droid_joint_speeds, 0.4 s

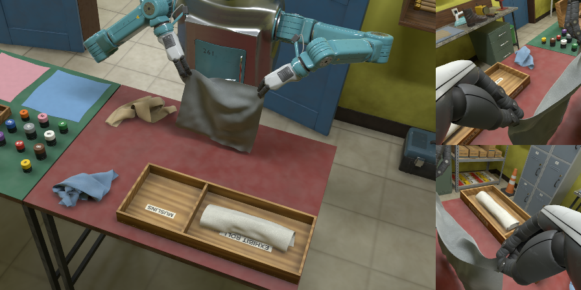R joints 84 30 -39 131 76 -96 70, 409 -39 1062, -18 38 -91, 91 42 0, 0, tips 13 44 122, 21 56 125, 4 53 124. L joints 135 78 -103 121 123 -60 21, 422 214 1063, -25 -43 -87, -86 51 0, 0, tips 13 -46 124, 22 -48 125, 4 -50 127. Torso joints 212. Base. Camera 1644 384 2025, -69 -17 -70, -29 95 6

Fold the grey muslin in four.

[-0.09, 0.04, -0.04, -0.03, -0.08, 0.03, -0.02, 1.00, 0.000, 0.000, 0.000, 0.000, 0.000, 0.000, 0.000, 0.000, 0.000, -0.08, -0.02, -0.05, -0.02, -0.08, 0.06, 0.05, 1.00, 0.000, 0.000, 0.000, 0.000, 0.000, 0.000, 0.000, 0.000, 0.000, 0.000, 0.000, 0.000, 0.000]
